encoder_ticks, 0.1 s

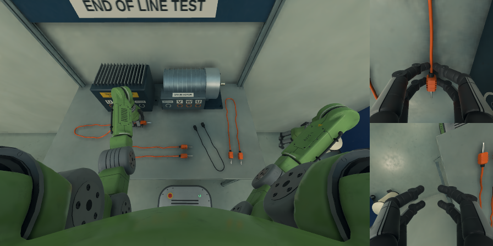R joints 49 -26 84 50 127 138 6, 340 -491 127, 0 0 -100, 30 95 0, 26, tips 18 -21 146, 18 21 146, -18 21 146, -18 -21 146. L joints 11 -7 61 40 144 115 -48, 517 278 22, 1 -3 -100, 100 2 1, 2, tips 18 9 145, 18 -9 145, -18 -15 146, -18 16 146. Torso joints 792. Base. Head 0 61. Camera 99 0 771, 49 0 -87, 0 -100 0
2601,1756,3000,2618,3495,3622,2115,26,18,-21,146,18,21,146,-18,21,146,-18,-21,146,2178,1966,2738,2507,3684,3352,1501,2,18,9,145,18,-9,145,-18,-15,146,-18,16,146,792,0,0,2048,2051,2740

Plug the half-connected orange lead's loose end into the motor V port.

2602,1755,3000,2619,3496,3622,2115,26,18,-22,147,18,22,147,-18,22,147,-18,-22,146,2179,1949,2795,2510,3648,3416,1465,0,18,-19,127,18,30,116,-18,30,115,-18,-29,115,792,0,0,2048,2052,2739
